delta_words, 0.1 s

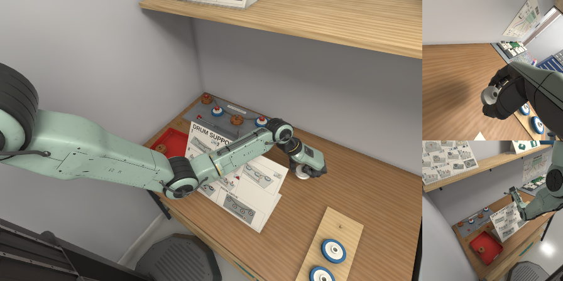R 287 725 434, 1 100 0, 97 -1 -24, 47, tips 19 22 149, 31 87 150, 8 88 150, -13 52 68. Base. Camera 855, -8 76 65, 99 10 0

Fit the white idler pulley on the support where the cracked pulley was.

R left 29 up 2 away 41 cw 1 tipleft 1 close 15t501516497i499492498m500492498r500500500
